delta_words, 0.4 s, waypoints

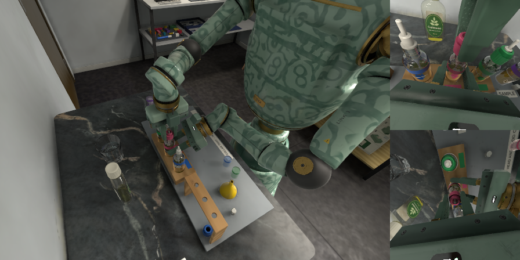R -56 467 405, 0 100 0, 85 0 53, 25. L -55 536 405, -84 47 -29, -32 0 95, 36. Base. Camera 607, 4 74 67, 100 -6 0

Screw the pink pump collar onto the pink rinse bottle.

R left 1 down 7 tipaway 0 close 9 L right 0 tipaway 0 close 8 B500500500
